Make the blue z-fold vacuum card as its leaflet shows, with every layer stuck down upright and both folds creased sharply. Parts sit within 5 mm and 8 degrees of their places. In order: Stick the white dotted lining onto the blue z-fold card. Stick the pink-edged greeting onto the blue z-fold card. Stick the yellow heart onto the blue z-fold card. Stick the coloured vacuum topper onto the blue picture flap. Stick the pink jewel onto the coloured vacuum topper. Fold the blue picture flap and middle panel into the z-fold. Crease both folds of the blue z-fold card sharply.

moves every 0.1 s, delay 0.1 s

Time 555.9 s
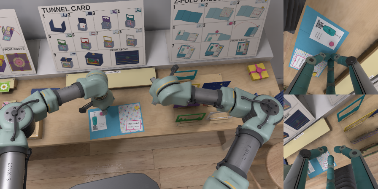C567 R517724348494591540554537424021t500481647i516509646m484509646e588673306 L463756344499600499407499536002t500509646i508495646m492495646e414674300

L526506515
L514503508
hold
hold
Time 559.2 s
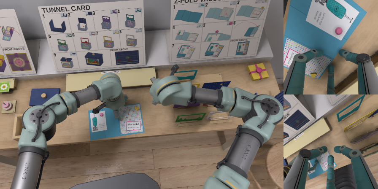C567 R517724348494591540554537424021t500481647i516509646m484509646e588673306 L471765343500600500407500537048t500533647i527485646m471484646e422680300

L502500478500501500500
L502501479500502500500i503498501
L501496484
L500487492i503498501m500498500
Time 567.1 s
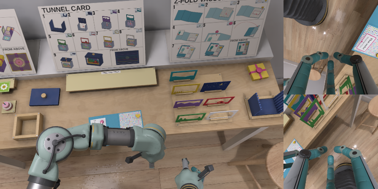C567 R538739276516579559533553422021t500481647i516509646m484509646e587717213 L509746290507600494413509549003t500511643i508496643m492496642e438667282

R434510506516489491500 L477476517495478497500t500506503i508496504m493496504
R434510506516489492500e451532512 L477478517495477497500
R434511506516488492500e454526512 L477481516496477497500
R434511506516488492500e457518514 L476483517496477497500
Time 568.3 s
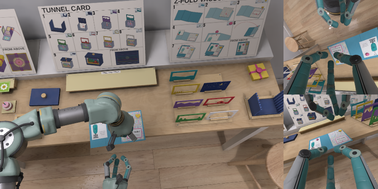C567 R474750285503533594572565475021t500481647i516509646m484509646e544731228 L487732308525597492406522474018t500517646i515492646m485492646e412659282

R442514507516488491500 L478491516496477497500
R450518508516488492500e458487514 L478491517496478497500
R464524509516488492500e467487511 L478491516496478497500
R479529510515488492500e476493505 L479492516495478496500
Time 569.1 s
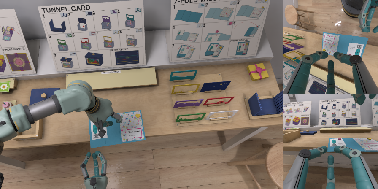C567 R450766292481500598585551516021t500481647i516509646m484509646e521729232 L471727321536593499437523426018t500517646i515492646m485492646e396657278

L478491515496477496500
L479492515496478496500e489495496
L481492513496480497500e491495496
L485493511497484498500
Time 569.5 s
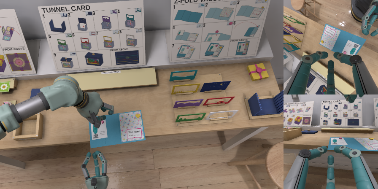C567 R450767292480500598585550518021t500481647i516509646m484509646e521729232 L464725326539592503457522412018t500517646i515492646m485492646e391656277

L491495506498489499500
L496497503
hold
hold
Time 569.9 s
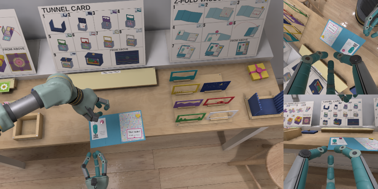C567 R450767292480500598585550518021t500481647i516509646m484509646e521730232 L461724329540591506468520407018t500517646i515492646m485492646e389655276

hold
hold
hold
R501498498 L501498498
R502498497 L502498497
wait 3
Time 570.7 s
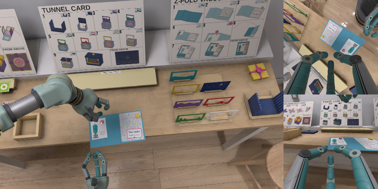C567 R450766292480500598585550518021t500481647i516509646m484509646e522730232 L461724329540591506468520407018t500517646i515492646m485492646e389654276

R499500507e496500499
R497502515e494501498
R496501519e492500499
R496500518e492499500
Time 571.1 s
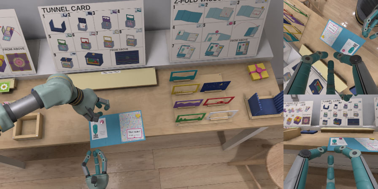C567 R449767295480500598585550518021t500481647i516509646m484509646e521730232 L461723328540591506468520407018t500517646i515492646m485492646e389654276

R497499516e493499500
R498499514e494499500
R499499509e495499500
Re497499500
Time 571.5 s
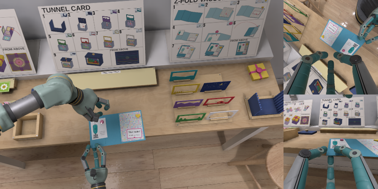C567 R448767301480500598585550518021t500481647i516509646m484509646e518730231 L461724329540591506468520407018t500517646i515492646m485492646e389654276

hold
hold
Rt500504500i497498500m503498500
Rt500505500m504498500
Rt500505500i496498500
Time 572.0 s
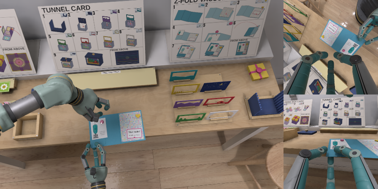C567 R448767301480500598585550518019t500483647i515509646m485509646e518730231 L461724328540591506468520407018t500517646i515492646m485492646e389654276

Rt500505500i496498500m504498500
Rt500505500i496498500m504498500
Rt500505500i496498500m504498500
Rt500505500i496498500m504498500
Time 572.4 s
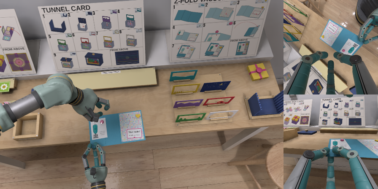C567 R448767301480500598585550518008t500489647i511506646m489506647e518730231 L461724328540591506468520407018t500517646i515492646m485492646e389654276

Rt500505500i496498500m504497500
Rt500505500i496498500m502499500
Rt500500499i496497500m500500499
Rt500502499i498499499m503498498
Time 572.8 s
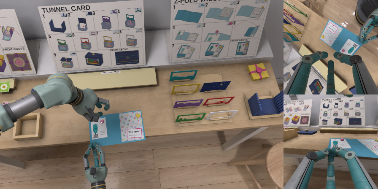C567 R448767301480500598585550518002t500493648i508505647m491506648e518730231 L461724328540591506468520407018t500517646i515492646m485492646e389654276

Rt500508496i491495494m511493494
Rt500514492i484491488m518489489
Rt500517490i480489485m521487485
R500498499
hold
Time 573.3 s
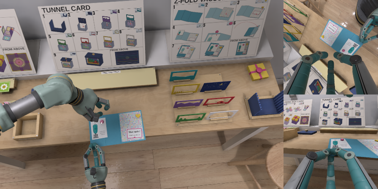C567 R448767301480500598585550518000t500495646i506504646m493504646e518730231 L461724328540591506468520407018t500517646i515492646m485492646e389654276

Rm520488486
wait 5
R501497499
R501495499500500503500
R502491499499500507500
R502486499498500512500
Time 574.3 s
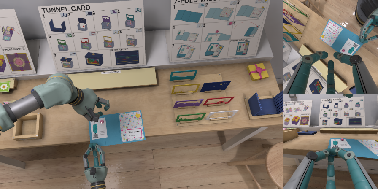C567 R448766302480500598583553517000t500495646i506504646m493505646e519730232 L461724328540591506468520407018t500517646i515492646m485492646e389654276

R503482499498500516500
R505479500497500519500
R507477500497500522500
R509475500497500523500
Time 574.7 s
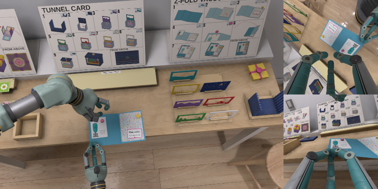C567 R449760302480499598570569515000t500495646i506504646m493505646e523730232 L461724328540591506468520407018t500517646i515492646m485492646e389654276

R510475500497500524500
R512476500497500524500
R513477501497500524500
R515479502497500524500
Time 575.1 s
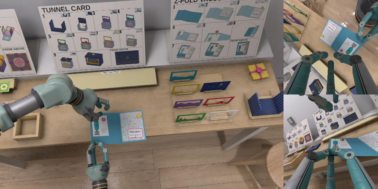C567 R453753302480498598548587512000t500495646i506504646m493505646e529730232 L461724328540591506468520407018t500517646i515492646m485492646e389654276

R515479503497500524500
R517480503497500524500e518498500
R518481504497500524500
R520483505497500524500
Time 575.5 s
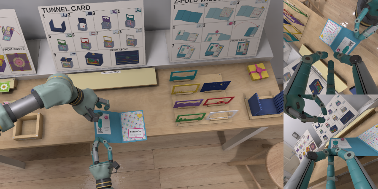C567 R458746304481496598522597508000t500495646i506504646m493505646e536730231 L461724328540591506468520407018t500517646i515492646m485492646e389654276

R520485506497500524500
R521486506497500524500
R521488507497500523500
R522489507497500523500
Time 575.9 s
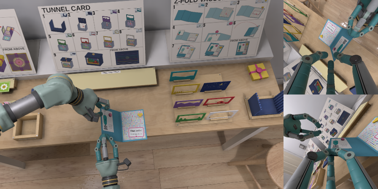C567 R464742306482495598497600504000t500495646i506504646m493505646e540731230 L461724328540591506468520407018t500517646i515492646m485492646e389654276

R523491508497500524500
R524492508496500524500
R524494508496500524500
R524496507497499524500
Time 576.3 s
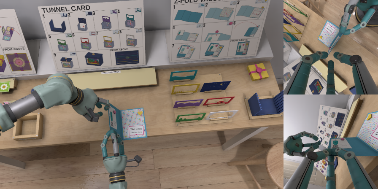C567 R472740309484495599470595500000t500495646i506504646m493505646e546732227 L461724328540591506468520407018t500517646i515492646m485492646e389654276

R524498507497500524500e515501493
R524500507497500524500
R524502507496500523500
R524505507496500524500 L501499499
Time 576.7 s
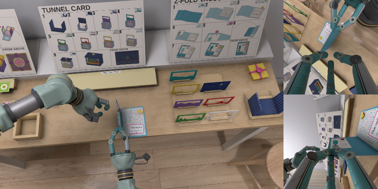C567 R481739312485494599441581496000t500494646i506503646m493504646e552733224 L461723328540591506468520407018t500517646i515492646m485492646e389654276

R524507507496500524500
R524509506496500524500
R523511505496500523500
R522513503496500523500
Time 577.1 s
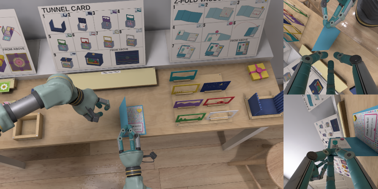C567 R489741315487494599421561493000t500494646i506503646m493504646e556735219 L462724328540591506468520407018t500517646i515492646m485492646e389654276

R521514502496500524500
R521513502496500524500
R519514501496499524500e506506490
R518515501496500524500e504506491
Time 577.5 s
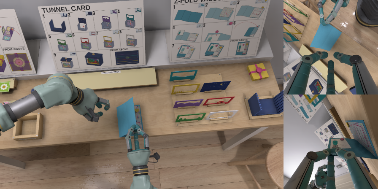C567 R495746316488496599409540491000t500495646i506503646m493504646e557738216 L461724329540591506468520407018t500517646i515492646m485492646e389654276

R517517501496500523500 L502500499
R516518501496500524500 L508507500
R514519501496500523500 L517517502
R512518501497500522500 L527530504
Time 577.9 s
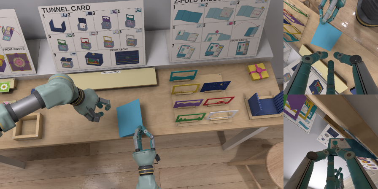C567 R501753316489497599401509489000t500495646i506503646m493504646e558741211 L463726329540591506468520407018t500517646i515492646m485492646e391656277

R510516500497500519500 L535539506
R507513500498500516500 L534544506
R505509500498500512500 L529545504
R503505499 L518543502
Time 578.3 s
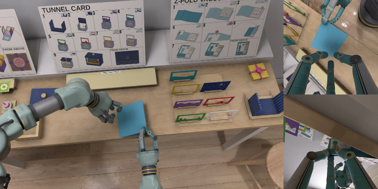C567 R503758317489498599401490489000t500495646i506503646m493504646e557743208 L473738331540592506468520407018t500517646i515492646m485492646e400663280

L510539500e519526504
L504533499
L502527498
L500517498
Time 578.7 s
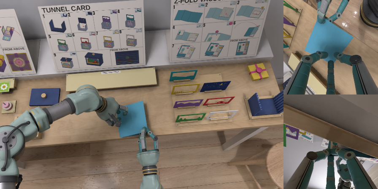C567 R504759317489498599402486489000t500495646i506503646m493504646e557744208 L477752332540591506468520407018t500517646i515492646m485492646e406671282

L500508499
L500501499
hold
hold
L499507498
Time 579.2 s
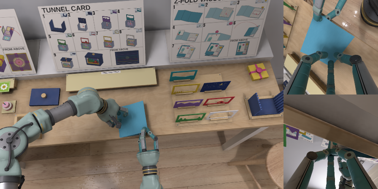C567 R504759317489498599402486489000t500495646i506503646m493504646e556744208 L477755332540591506468520407018t500517646i515492646m485492646e407674282

L499515498
L498521498
L499520499
L499516499
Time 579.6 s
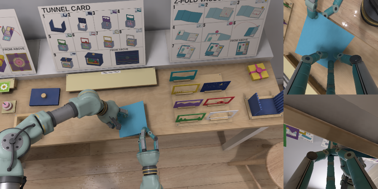C567 R504759317489498599402486489000t500495646i506503646m493504646e556744208 L476762332540591506468520407018t500517646i515492646m485492646e408679282

L500511499
L500508498
L500509499
Rm519488486 L500512499m499500501
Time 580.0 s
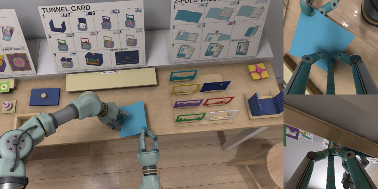C567 R504759317489498599402486489000t500495646i507503646m494505646e556744208 L476764332541591506468520407017t500516646i515492646m486491646e408681281

L499514499t500502501
L499517499t500503502
L499519498
Lt500504503m496500502
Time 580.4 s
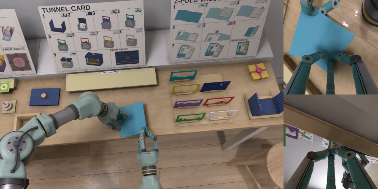C567 R503759317489498599402486489000t500495646i507503646m494505646e556743208 L476764332541591506469521407016t500515645i515492646m487491645e409682281

Lt500502502i496502499m501502500
Lt500498499i491504496m506505497
Lt500495498i487507494m510508495
Li490505495
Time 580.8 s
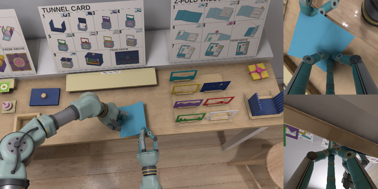C567 R504759317489499599402486489000t500495646i507503646m494505646e556743208 L476765331541591506469520407007t500512642i510494644m491492643e409682281

hold
L500512498t500503504i496501498m500503500
Lt500504504i498501499m499502501
Lt500505505i499500500m498501502
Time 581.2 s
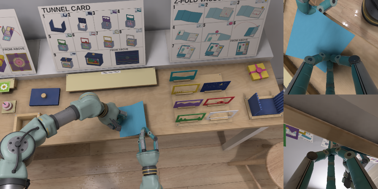C567 R504759317489498599402487489000t500495646i507503646m494505646e556743208 L476766332541591506469520407000t500507640i508496643m495495641e409683281

Lt500506505i500499500m496501502
Lt500507505i502499501m495500503
Lt500508506i502498501m494499504
Lt500509506i503498501m493499504
Lm492498504
Lt500510506i502498501
Li502499501m491498505
